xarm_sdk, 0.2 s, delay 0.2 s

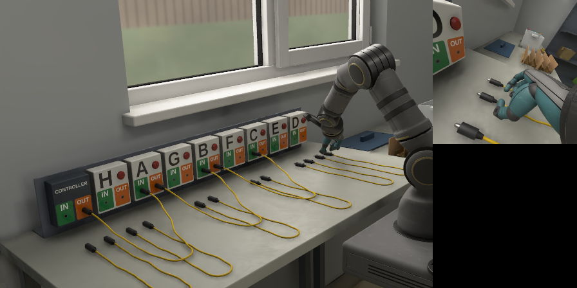R 505 -249 27, 46 -4 -89, -10 -100 0, 10, tips 14 23 91, 15 56 92, 5 36 62. Base. Camera -387 1073 487, 71 -66 -25, -69 -72 -6
arm.set_servo_cartesian([504.5, -249.3, 26.7, -179.7, -27.4, -5.8])
arm.set_gripper_position(110)
arm.move_thumb(14.0, 23.3, 90.7)
arm.move_index(14.7, 56.3, 91.6)
arm.move_middle(5.1, 36.3, 62.1)
base.move(0.0, 0.0, 0.0)

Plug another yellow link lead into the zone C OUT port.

arm.set_servo_cartesian([514.0, -249.0, 2.4, -180.3, -26.8, -5.6])
arm.set_gripper_position(62)
arm.move_thumb(14.0, 27.3, 90.7)
arm.move_index(14.7, 51.3, 91.6)
arm.move_middle(5.2, 36.3, 62.2)
base.move(0.2, 0.0, 0.0)
